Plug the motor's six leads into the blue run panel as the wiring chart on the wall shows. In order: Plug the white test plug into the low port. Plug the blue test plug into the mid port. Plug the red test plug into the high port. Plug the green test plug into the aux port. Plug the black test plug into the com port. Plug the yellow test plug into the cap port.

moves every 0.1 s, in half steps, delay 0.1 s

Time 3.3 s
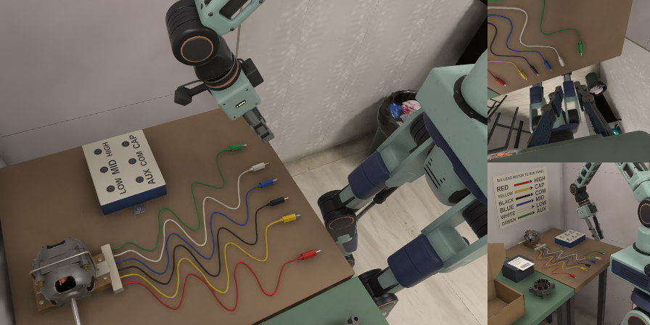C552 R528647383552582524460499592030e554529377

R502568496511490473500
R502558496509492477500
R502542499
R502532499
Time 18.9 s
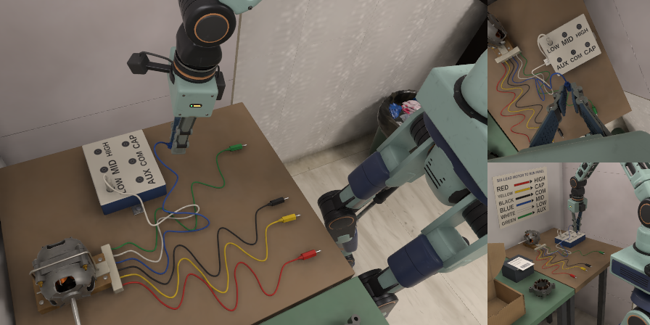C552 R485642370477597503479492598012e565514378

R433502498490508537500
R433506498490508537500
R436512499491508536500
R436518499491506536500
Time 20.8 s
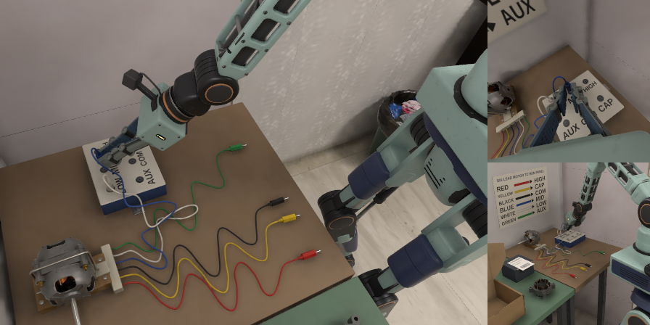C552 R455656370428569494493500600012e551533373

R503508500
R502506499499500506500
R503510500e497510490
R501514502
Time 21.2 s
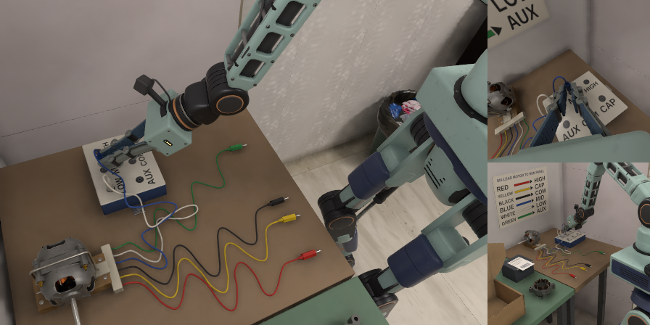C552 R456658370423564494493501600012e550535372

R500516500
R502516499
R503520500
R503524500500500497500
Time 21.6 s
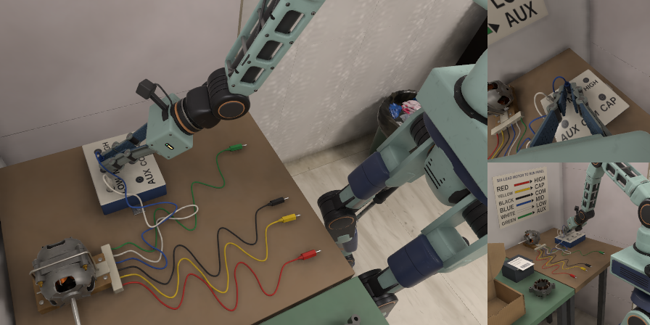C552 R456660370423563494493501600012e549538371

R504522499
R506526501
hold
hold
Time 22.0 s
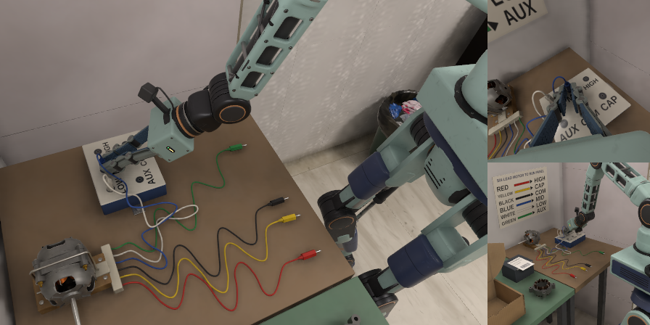C552 R456662370422562493493501600012e548539371

R503506500
R500496500
hold
R500496500
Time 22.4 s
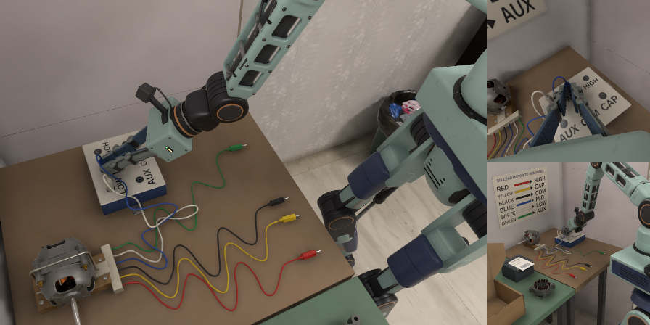C552 R456661370424564494493501600012e549538372

hold
hold
R500496500500500500518
hold
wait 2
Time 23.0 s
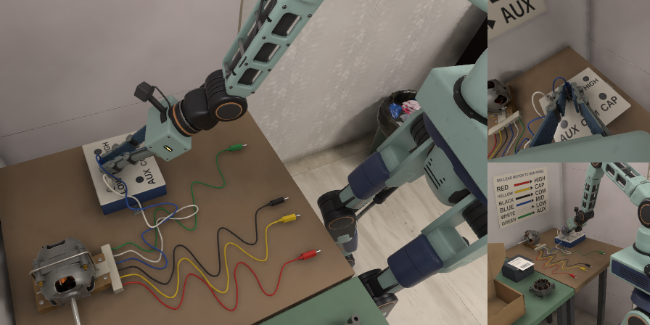C552 R456661370424564494493501600025e549538372

hold
hold
R507496499
R518486500
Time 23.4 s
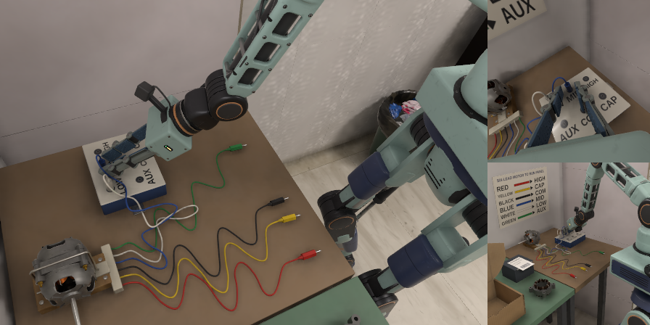C552 R456661370424564494493501600031e549538372

R540474498502500496500
R565462490503498487500
R582460483505496478500
R586464478508496470500
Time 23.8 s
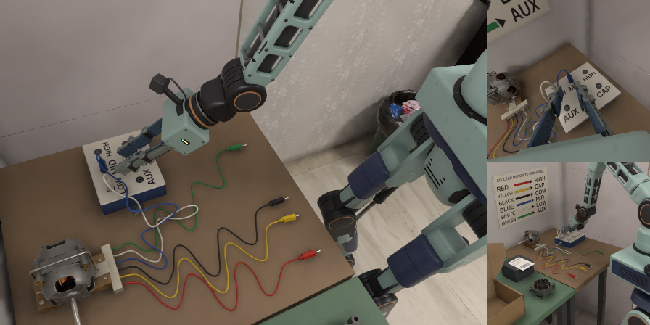C552 R469653368430571494491500600030e557525370

R583474475509496464500
R582478470508496462500
R579484470509494464500
R577486470509494464500
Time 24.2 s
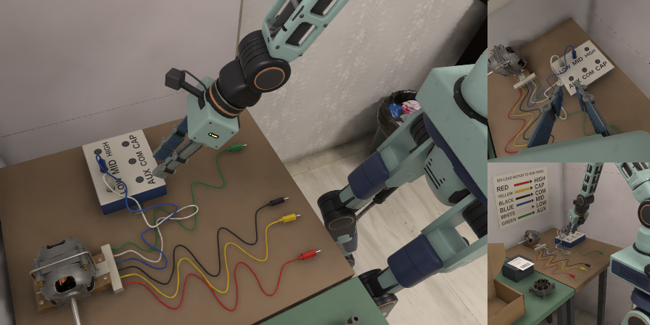C552 R487648362450587497487497599031e568513367

R575490468509496464500
R574492470508496462500
R571496467508494462500
R573496465508494462500
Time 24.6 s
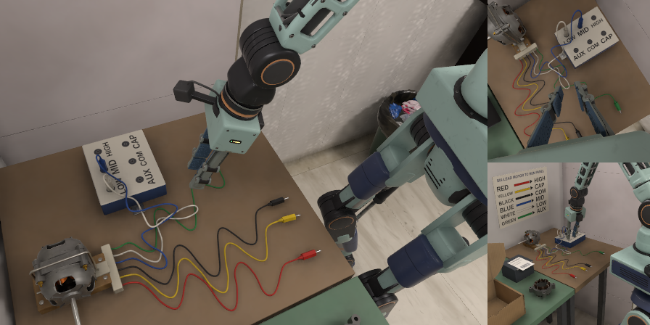C552 R503646355475597501482495598031e573509365

R571500467509496464500
R570502465509496461500
R568504466509496461500
R564506467509494464500
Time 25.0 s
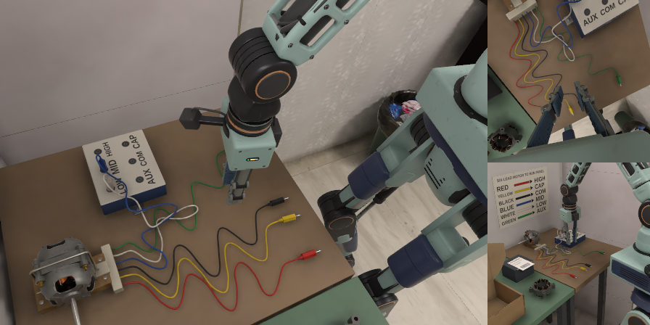C552 R518646348502600507478494597031e572511361

R564508467507494465500
R564510467508496462500
R562514469508496462500
R560516468509494464500
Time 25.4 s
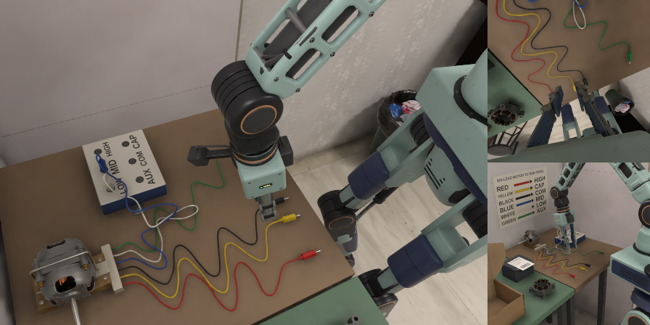C552 R532648340528595513472495596031e567518356

R557520468507494465500
R555524469506496464500
R549528475507496465500
R548534476507496465500
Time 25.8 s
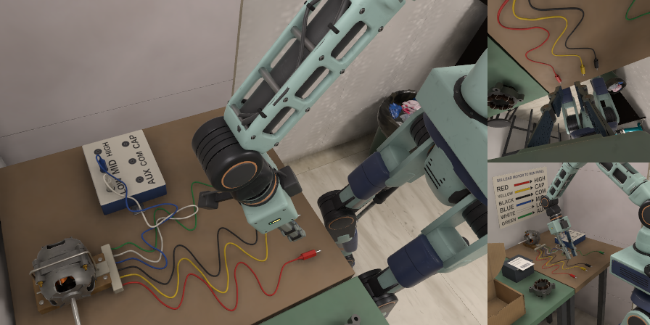C552 R544653334551584520467497595031e559530350

R542540478507496468500
R528542484507496474500
R518538490504498483500
R507530496
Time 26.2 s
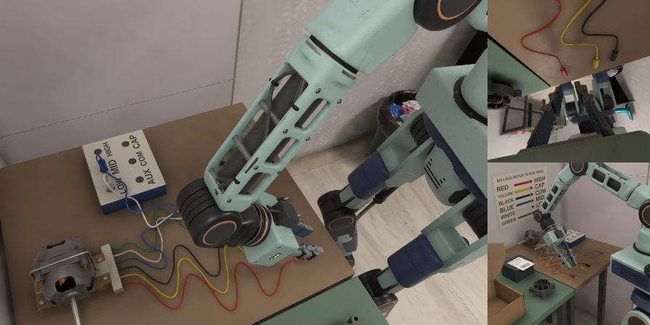C552 R550661330566571526464499593031e553546344

R502520499
hold
R500502500
hold
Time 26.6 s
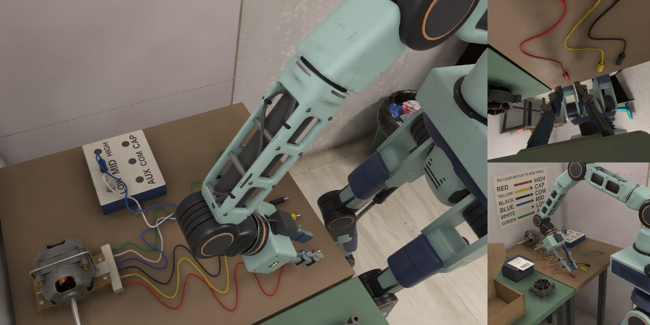C552 R551664330566571525465500594030e552548344

hold
hold
R503512500500498500500
R504522502500496500500
R503528500
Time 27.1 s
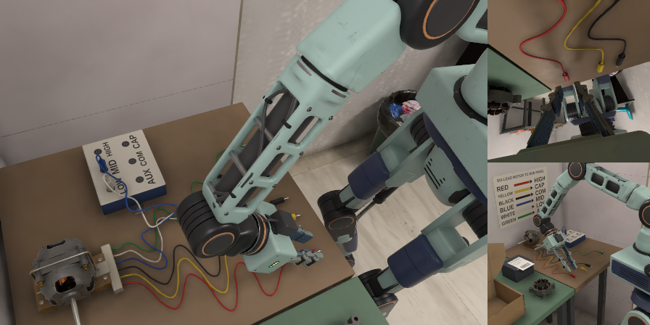C552 R551665330566571526464500593031e552550344

R500528500
R500522500
R500512500
R500506500
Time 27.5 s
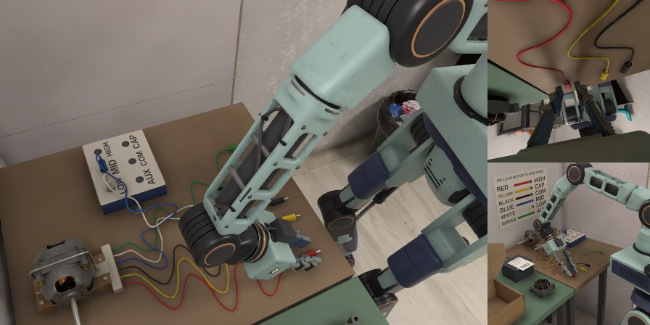C552 R551670330566571526463500593030e551553343

hold
hold
hold
R500500500500500500470
hold
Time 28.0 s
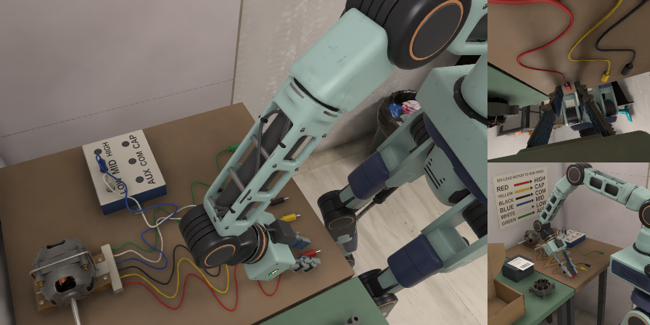C552 R551671330565571526463500593030e551554343

hold
hold
hold
hold
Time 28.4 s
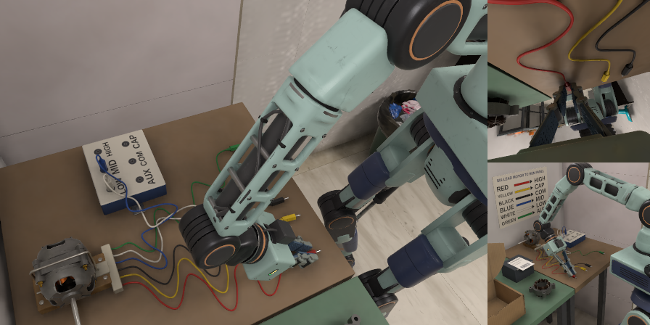C552 R551671330565571526463500593012e551554343

R498490501
R497474503498500501500
R485456507498502510500
R466440515495504522500
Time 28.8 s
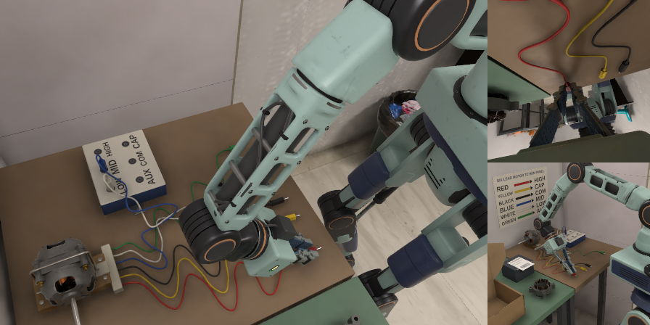C552 R550666331563573525464499593012e552547344

R448436525493504532500
R435442531491506536500
R427452535493506535500
R424458537493504535500
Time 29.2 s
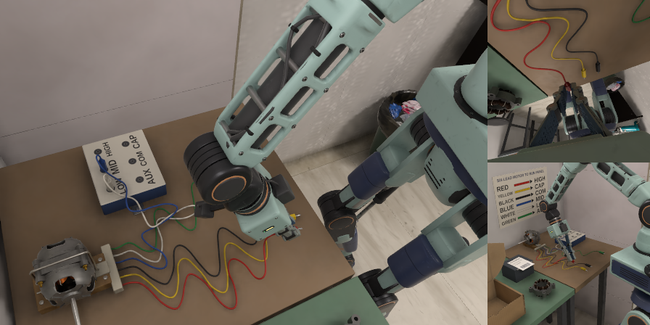C552 R537654337544588518468496595012e560528352

R417462541492504538500
R417468541492506538500
R412472542492506538500
R411476543492506538500
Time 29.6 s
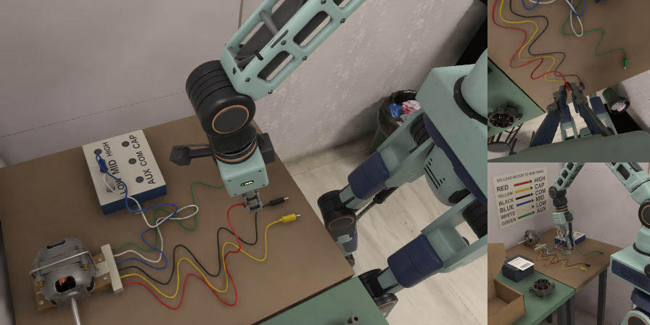C552 R519647346518598511473494596012e565518359

R411480543492506538500
R408482546492506538500
R408484546491504536500
R408488546491504539500
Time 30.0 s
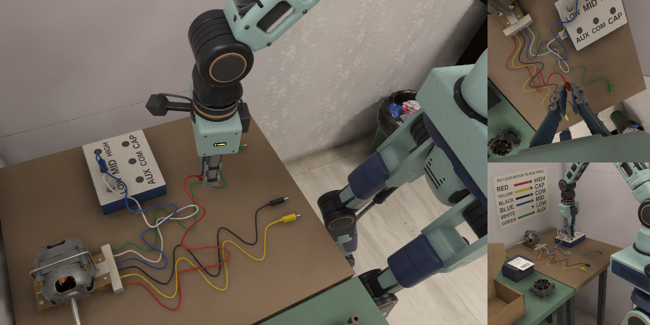C552 R499643356492600505479493598012e568514366

R408492546491506539500
R409494544491506539500
R408498546491506539500
R409504544491506539500
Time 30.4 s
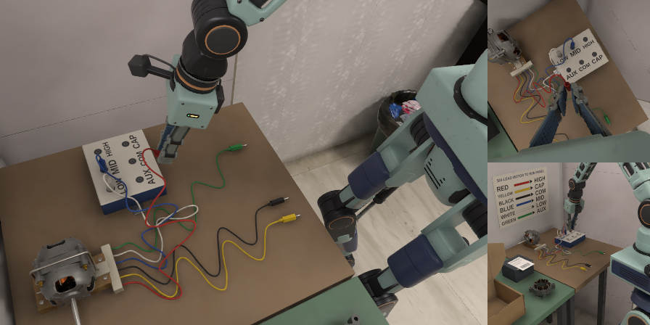C552 R479642366465594500485495599012e566514372

R411510543491506539500
R415514542491506539500
R417522541491506539500
R424530537491506536500
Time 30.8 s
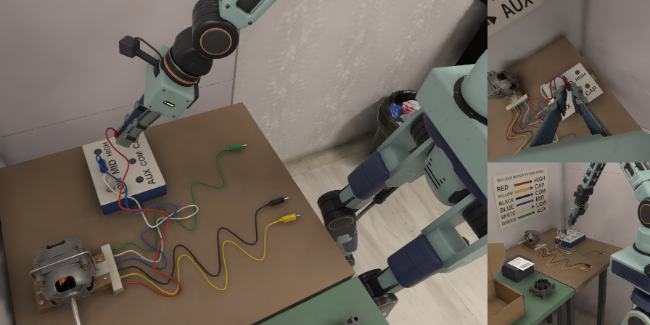C552 R461644376440580496491498600012e559522381

R439540530493504526500
R455546522496502517500
R475544511
R490534503
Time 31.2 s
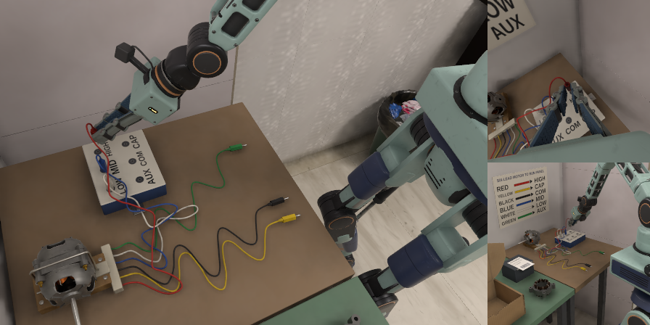C552 R450653381430571495493500600012e551533388

R497518500
hold
R502504499
hold
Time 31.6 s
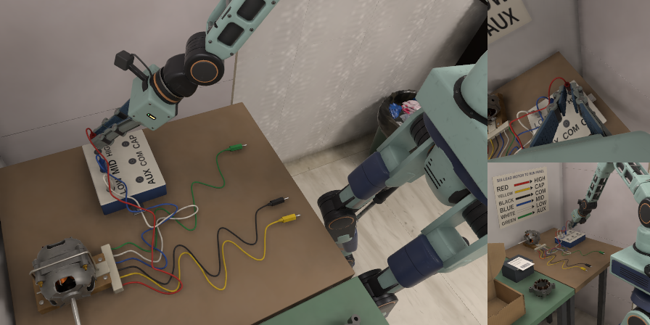C552 R450655381430571495493500600012e550535388

hold
hold
R500500500
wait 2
R499504498
R499510498
R500514500
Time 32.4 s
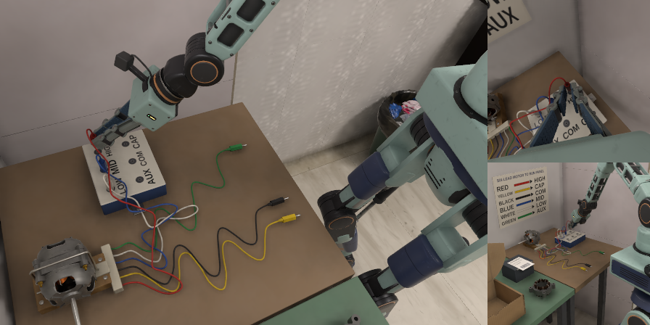C552 R450656381430571495493500600012e550536388

R500514500
R500512500
R503516500
R503520500
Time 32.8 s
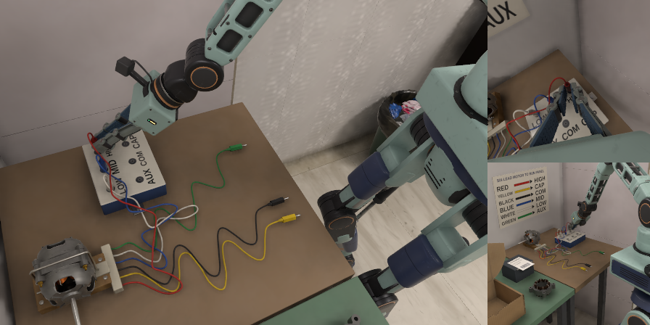C552 R450659381429570495493500600012e549538388

R503524500
R504522499
R506524501
R506524501
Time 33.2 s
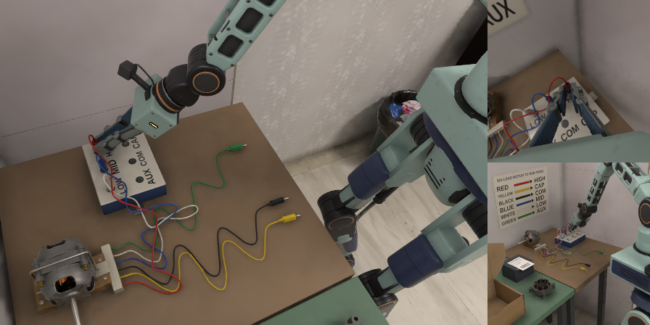C552 R450660381428569495493500600012e548539388

hold
R502506499
R500496500
R500494500
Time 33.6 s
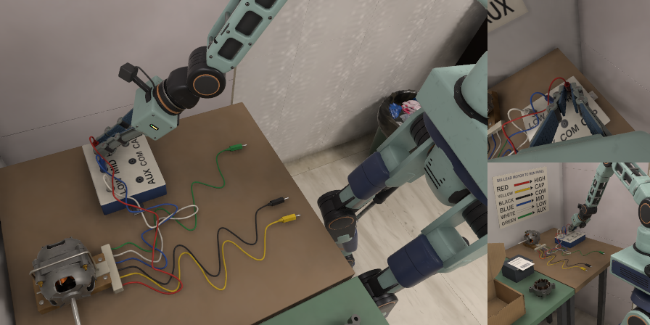C552 R450661381429570495493500600012e548539388

hold
hold
R500496500498500501518
hold
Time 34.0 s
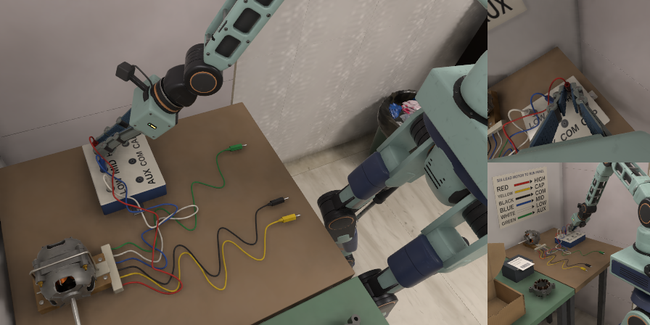C552 R450661381430571495493500600013e548539388

R503498500500500500500
hold
R506494501
R517484502
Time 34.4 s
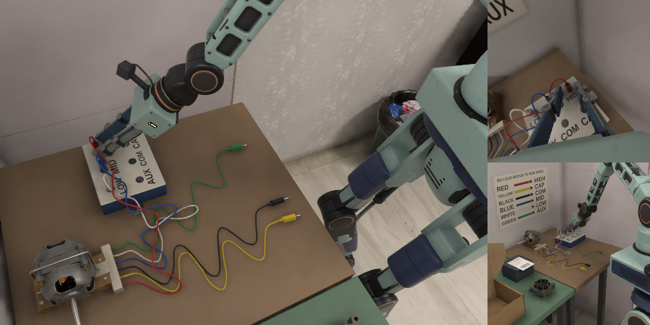C552 R450660381430571495493500600031e549538388

R537470503502500496500
R559458508503498485500
R569456510505496475500
R568462513507494468500
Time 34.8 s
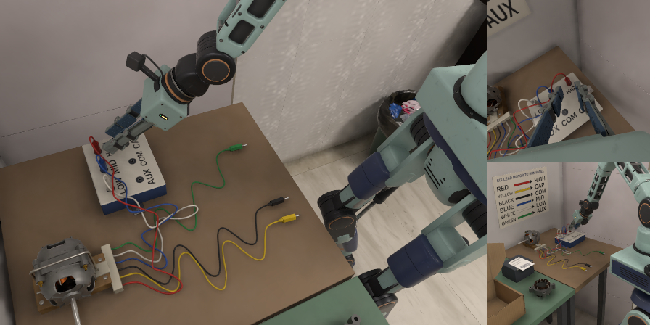C552 R460653382435576495492499600031e556526388

R566472513509494464500
R564478514509494461500
R560484512509494461500
R556488514509496461500
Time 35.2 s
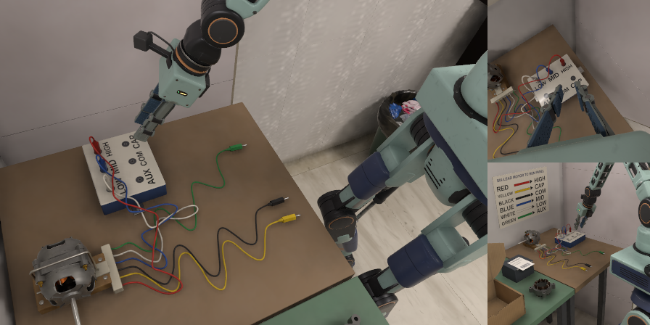C552 R474647384457590498487496599031e562518388

R554492512509496461500
R551494512508494462500
R550498513508494462500
R551500515508494462500
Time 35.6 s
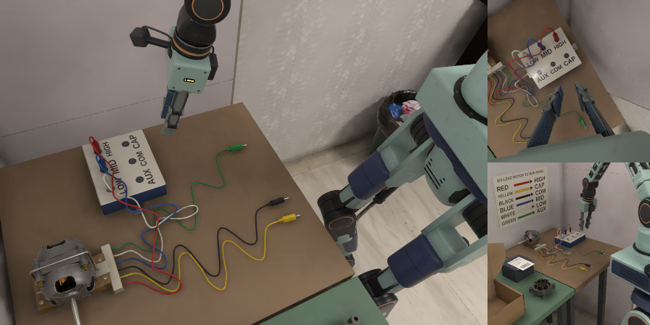C552 R486645387483598502481494598031e562518387

R549502511509494464500
R546506511510494463500
R544510513509496461500
R546512514509496461500
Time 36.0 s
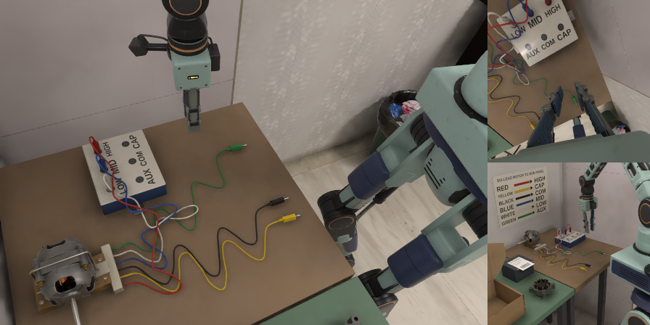C552 R496645389510599509476494597031e557524385

R544514513509494464500
R542516509509494464500
R539520512509494464500
R536526512509496464500
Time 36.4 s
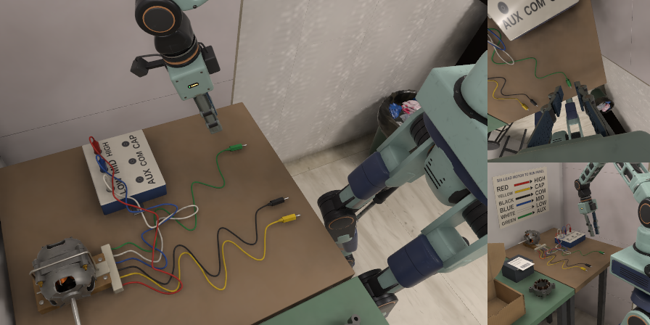C552 R505648392536592516470495595031e550535383

R536532509509496464500
R533538509509494464500
R526542509507494468500
R521546506505496472500
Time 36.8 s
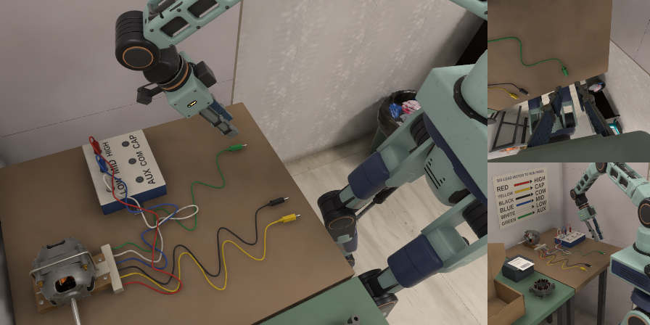C552 R513655394558578523466498594031e543553381

R514540504504498483500
R507532502502498493500
R503520500
R500510500
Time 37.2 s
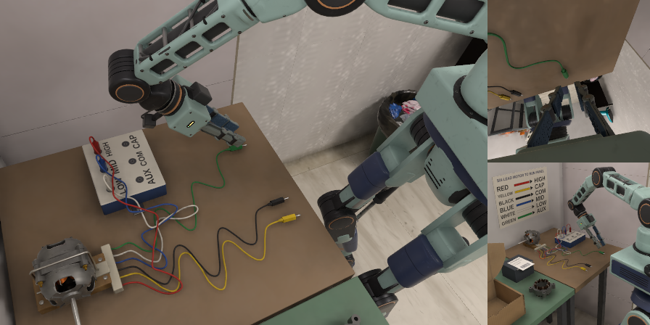C552 R515663395566570525464500593031e540564380

hold
hold
hold
hold
R500510500
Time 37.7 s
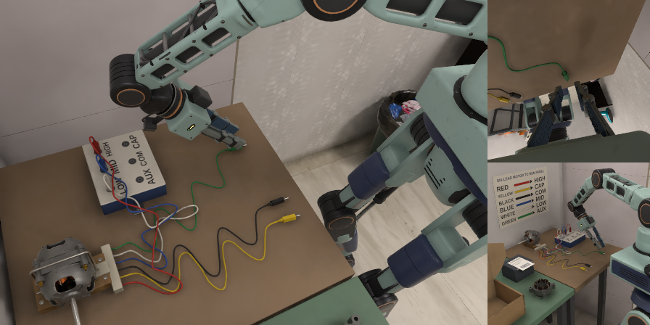C552 R515664395566571525464500593031e540564380

R499522498500498500500
R499528498
R500528500500498500500
R500522500
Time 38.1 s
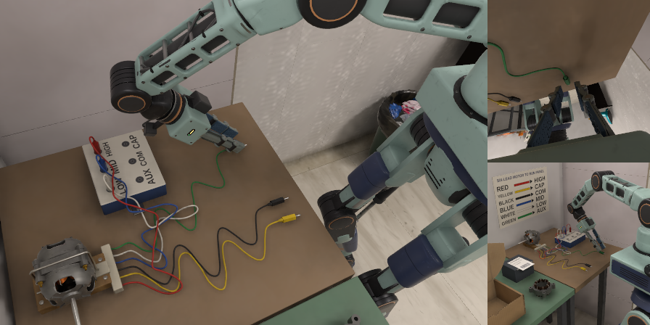C552 R515668395566570526463500593031e540569379

R500514500
hold
hold
hold
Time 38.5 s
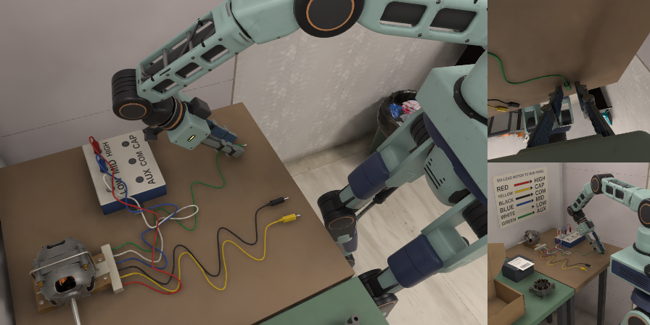C552 R515671395566571526463500593031e540570379

R500500500500500500470
hold
hold
hold
hold
